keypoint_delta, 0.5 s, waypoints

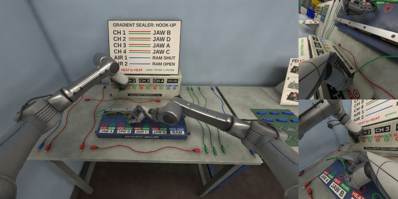R -101 510 405, -73 63 -25, -32 -1 95, 0, tips 19 51 130, 16 72 137, 7 49 67, -11 47 60. L -189 480 657, -28 84 45, -94 -34 5, 0, tips 17 -41 133, 19 -62 135, 7 -49 68, -11 -47 60. Base. Head 0 41. Camera 584, 0 66 75, 100 0 0

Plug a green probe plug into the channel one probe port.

R499517501502503500502503500t504530482i512446469m500501499r500501500 L500501509501500501501500501t506459476i508540475m500500499r500500500 B500500500
